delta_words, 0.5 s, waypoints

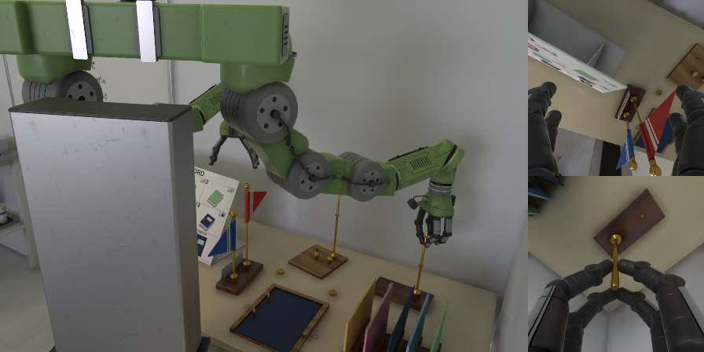R 484 606 1071, 0 100 0, -29 0 96, 2, tips 18 -10 147, 18 9 147, -18 6 146, -18 -6 146. L -91 482 1362, 0 100 0, 98 0 -17, 126, tips 18 74 147, 18 -74 147, -18 -74 147, -18 74 147. Base. Camera 815, 1 36 93, 100 -2 0

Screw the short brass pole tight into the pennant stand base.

R right 1 near 3 cw 9 close 2t500504498i499495498m500497499r500503499 L right 0 tipaway 0 B500500500
